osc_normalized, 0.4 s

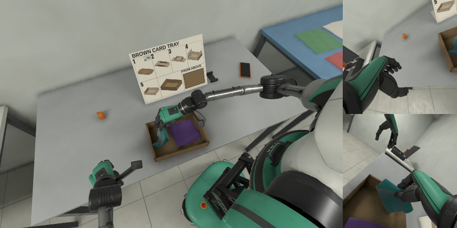R 473 109 930, 19 37 -91, 42 81 41, 0, tips 15 38 125, 21 52 126, 4 52 126, -13 47 122, -28 49 109. L 430 377 981, -1 0 -100, -100 1 1, 60, tips 15 -9 124, 21 -84 125, 4 -84 125, -13 -85 122, -28 -87 109. Base. Camera 189 286 1601, 39 -33 -86, -69 -72 -4

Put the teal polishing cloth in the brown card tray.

[-0.040, -0.078, -0.109, 0.039, -0.022, -0.002, 1.00, 0.000, 0.000, 0.000, 0.000, 0.000, 0.000, 0.000, 0.000, 0.000, 0.000, 0.000, 0.000, 0.000, 0.000, 0.000, 0.000, 0.000, 0.000, 0.000, 0.000, 0.000, -0.25, 0.000, 0.000, 0.000, 0.000, 0.000, 0.000, 0.000, 0.000, 0.000, 0.000, 0.000, 0.000, 0.000, 0.000, 0.000, 0.000, 0.000, 0.000]
